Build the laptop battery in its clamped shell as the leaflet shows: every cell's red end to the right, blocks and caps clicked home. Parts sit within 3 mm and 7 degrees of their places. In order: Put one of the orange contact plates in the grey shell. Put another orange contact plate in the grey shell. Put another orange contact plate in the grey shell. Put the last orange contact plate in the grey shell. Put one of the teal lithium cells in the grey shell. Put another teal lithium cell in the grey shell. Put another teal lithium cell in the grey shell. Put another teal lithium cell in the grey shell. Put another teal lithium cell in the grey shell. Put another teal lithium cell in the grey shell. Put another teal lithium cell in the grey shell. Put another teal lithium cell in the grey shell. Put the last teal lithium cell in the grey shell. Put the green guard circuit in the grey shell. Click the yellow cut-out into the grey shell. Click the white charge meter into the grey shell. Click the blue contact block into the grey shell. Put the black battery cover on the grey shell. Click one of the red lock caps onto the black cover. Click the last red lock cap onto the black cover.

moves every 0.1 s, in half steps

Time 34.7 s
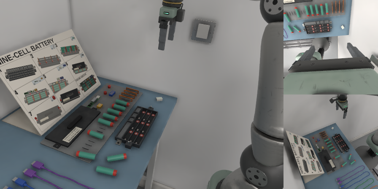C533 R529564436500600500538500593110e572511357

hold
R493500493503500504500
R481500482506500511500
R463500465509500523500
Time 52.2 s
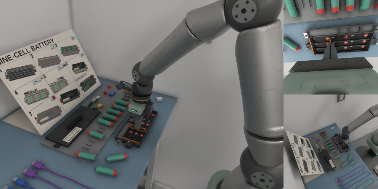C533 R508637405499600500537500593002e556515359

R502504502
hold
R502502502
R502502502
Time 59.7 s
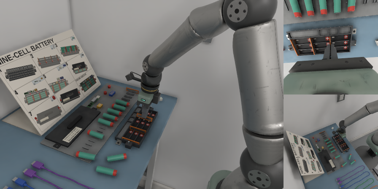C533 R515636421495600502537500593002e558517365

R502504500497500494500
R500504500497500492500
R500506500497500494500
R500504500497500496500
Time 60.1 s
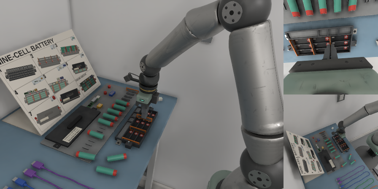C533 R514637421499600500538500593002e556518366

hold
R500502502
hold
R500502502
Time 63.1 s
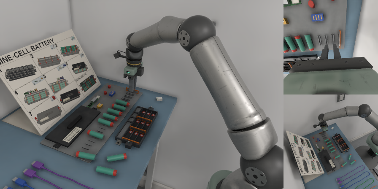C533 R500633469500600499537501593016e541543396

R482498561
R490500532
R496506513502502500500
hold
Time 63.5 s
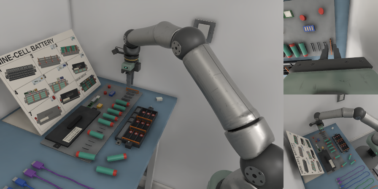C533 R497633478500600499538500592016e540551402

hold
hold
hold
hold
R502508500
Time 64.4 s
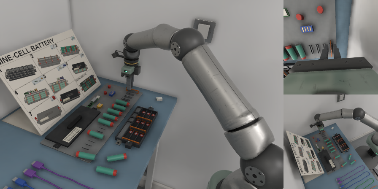C533 R497638477500600500537500593016e539551402

R500510500
R500504500
R500502500
R500500500500500500484
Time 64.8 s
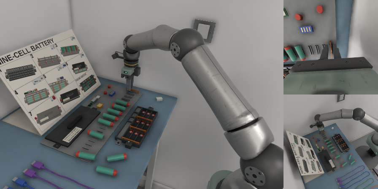C533 R497639477500600500537500593013e539552402

hold
hold
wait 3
R500486500
R500472500
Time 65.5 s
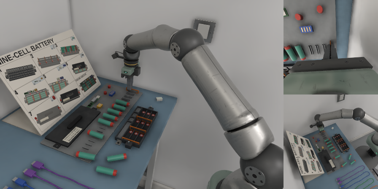C533 R497638477500600500537500593002e539551402

R503468495
R508474485
R522478456500500502500
R536484426501500504500
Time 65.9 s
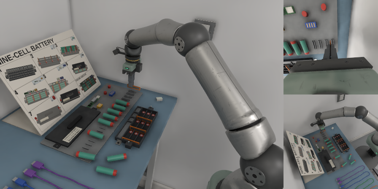C533 R500632473500600500537500593002e542544398

R547488406501500504500
R551494400501500504500
R552500396501500504500
R551506400500500502500
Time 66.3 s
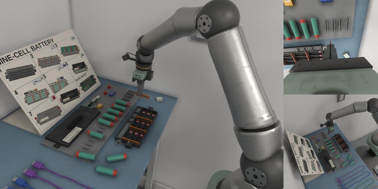C533 R511630451496600502538500593002e552526382

R541510419500500502500
R528510443
R514516470
R505520491
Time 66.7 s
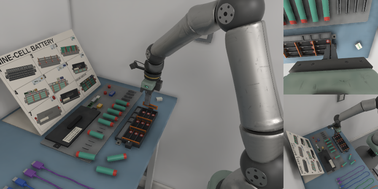C533 R518633438495600502538500593002e557520374

R500514500
hold
hold
hold
R500502502
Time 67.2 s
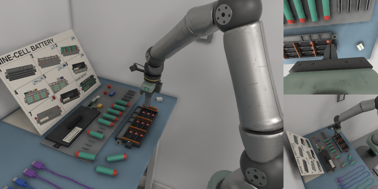C533 R518635438495600502537500593002e556521375

R498506502
R498506502
R500504502
R502504502500500498500
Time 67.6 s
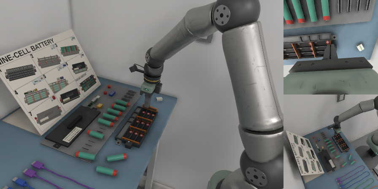C533 R518636439495600502538500593002e556521376

R500506502497500494500
R500506502497500492500
R500508500499500494500
R498508500499498496500
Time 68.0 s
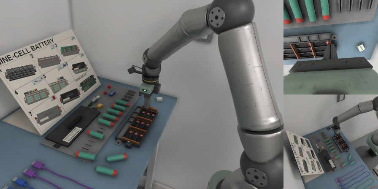C533 R518637439500600500537500593002e554523377

hold
R498500498500498500500
R498502498
R498504498
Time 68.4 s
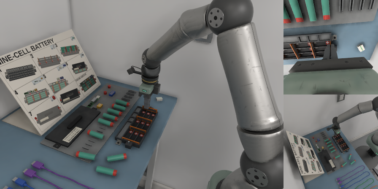C533 R517637439500600500536500593002e553523377

R498506498
R498510500
R498508500500502500500
R498506502
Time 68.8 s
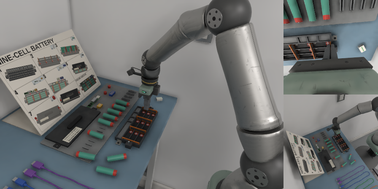C533 R517639438500600500537500593002e553524377

hold
hold
hold
R498500500500500502511
hold
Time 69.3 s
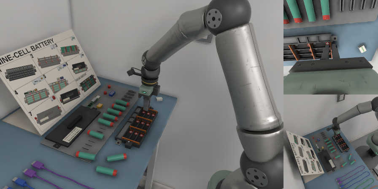C533 R517639438500600500537500593013e553524378

hold
hold
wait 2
R502490500
R502478500500500500540
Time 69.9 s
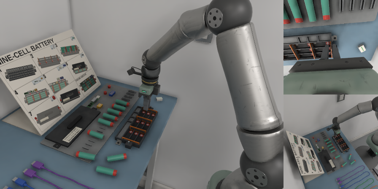C533 R517638438500600500537500593013e553523377

R497478494500502500540
R492486485500506500540
R485492464500514500530
R477494441500524500500
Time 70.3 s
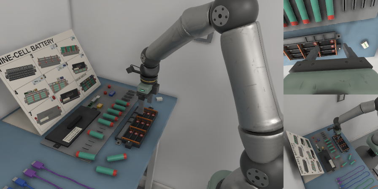C533 R515635433499600500544500590081e554521373

R468494418500532498500
R462494402500538498500
R459494397500540500500
R459494397500540500500
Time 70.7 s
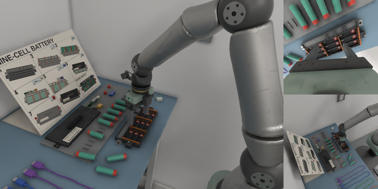C533 R507633411500600500568500573081e554517362

R459496397500540500500
R459498397498540500500
R459498397498540500500
R459498397500540500500
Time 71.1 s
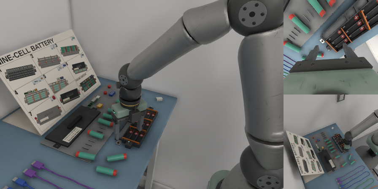C533 R498633388500600500587500549081e554515351

R462500404500538500500
R468500416498532500500
R477502441498522500500
R485502464500514500500
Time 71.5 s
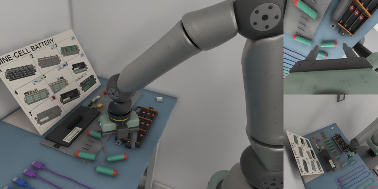C533 R492633372500600500596500530081e554514345

R492508483500508500500
R497512494
hold
hold
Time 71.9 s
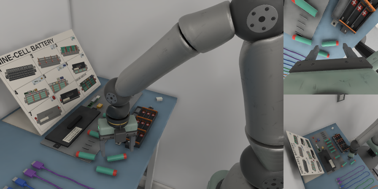C533 R491634371500600500596500528081e552515344

R500500500
hold
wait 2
R500508500
R498516500
